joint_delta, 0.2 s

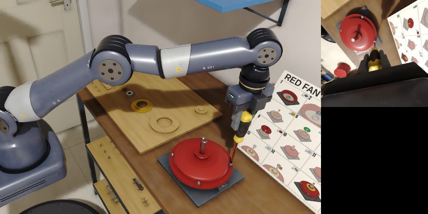R joints 38 65 11 0 104 -118, 571 -403 216, 0 1 -100, 98 -18 0, 31. Torso joints 498. Base. Camera 52 -738 715, 46 63 -62, 82 -57 3

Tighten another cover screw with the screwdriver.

R499506493500500806490 B500500500
